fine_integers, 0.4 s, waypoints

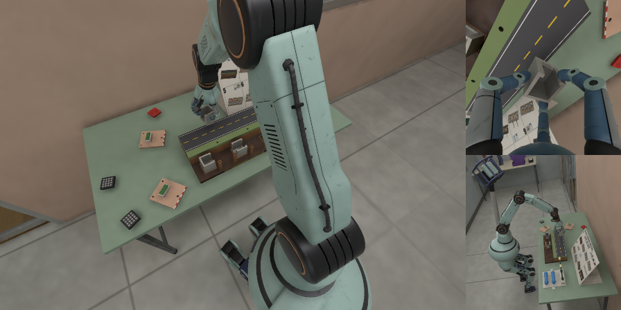R 513 -152 157, 17 0 -98, 98 -3 17, 52, tips 0 -32 146, 30 18 146, -30 18 146. Base. Camera 26 161 704, 40 -37 -84, -68 -73 0
51323,-15198,15677,21660,20945,1863,5189,0,-3165,14612,3002,1772,14644,-3047,1788,14627,0,0,0

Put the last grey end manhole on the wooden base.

51368,-15163,15690,21658,20943,1856,3693,0,-2159,14289,1233,1120,14047,-1322,1165,14041,-6908,-6010,0
